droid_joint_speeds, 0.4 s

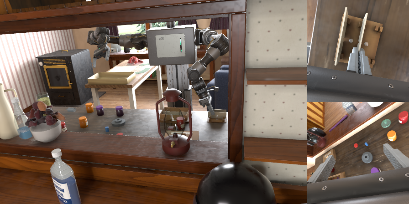R joints 42 98 -16 143 -60 -11 -20, 446 -428 391, 80 14 -58, -12 -91 -39, 110. L joints 94 19 -133 98 -71 -8 76, 497 307 44, 3 40 -92, 100 -7 0, 2. Torso joints 870. Camera 2032 355 753, -89 -25 -37, -23 97 -10

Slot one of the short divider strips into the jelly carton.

[0.01, 0.02, -0.03, 0.00, 0.02, 0.00, -0.01, 0.00, 0.18, 0.02, 0.07, 0.20, -0.12, 0.08, 0.03, 1.00, 0.000]
